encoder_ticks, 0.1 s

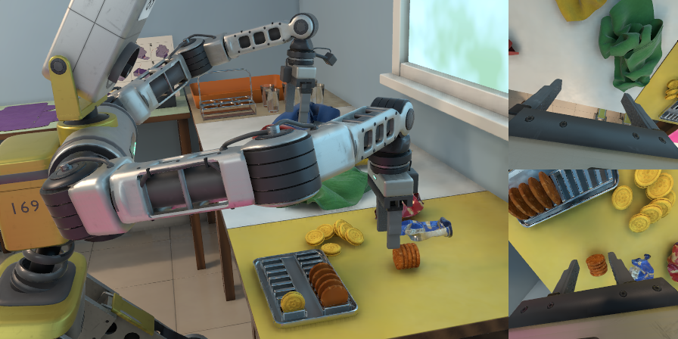R joints 103 29 -103 75 -77 87 -128, 533 -162 72, 0 0 -100, 13 99 0, 54. L joints 115 44 -102 70 109 -109 29, 490 309 180, -14 0 -99, 4 -100 0, 110. Torso joints 238. Base. Camera 194 -941 514, 13 93 -35, 98 -17 -7
3224,2377,881,2898,1172,3042,586,54,3356,2549,893,2847,3284,811,2380,110,238,0,0,2048

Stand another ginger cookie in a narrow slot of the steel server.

3218,2367,884,2875,1171,3044,540,54,3356,2549,893,2847,3284,810,2379,110,238,0,0,2048
